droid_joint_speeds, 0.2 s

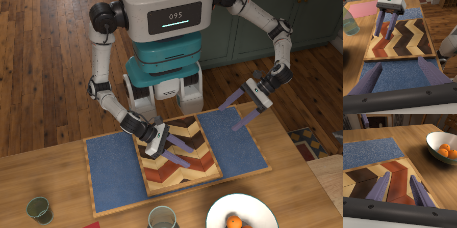R joints 3 15 -10 107 -127 67 -45, 483 -74 74, 44 69 -58, 84 -55 -1, 56. L joints 24 53 -34 108 -81 67 -61, 404 128 136, 2 -77 -64, -100 -2 0, 100. Torso joints 380. Base. Camera 1094 -352 1105, -62 22 -76, 34 94 -1

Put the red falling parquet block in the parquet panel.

[0.00, 0.37, 0.38, 0.29, 0.58, 0.52, -0.14, 0.25, 0.00, 0.00, 0.00, 0.01, 0.00, 0.00, 0.01, 0.22, -0.002, 0.000, 0.000, 0.00]
